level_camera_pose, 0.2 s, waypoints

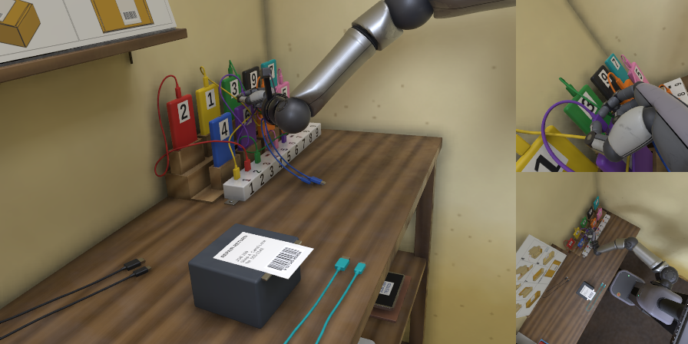R -58 245 1065, -87 3 49, 49 0 87, 2, tips 15 29 91, 16 49 92, 6 38 53, -8 36 47. Base. Camera 419, -3 38 93, 100 8 0
R486561516413503549549500587002t500500500i500500500m500500500r500500500 B500500500

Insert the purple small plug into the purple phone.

R485563516413503549549497587001t503523484i505478483m500499501r500500501 B500501500
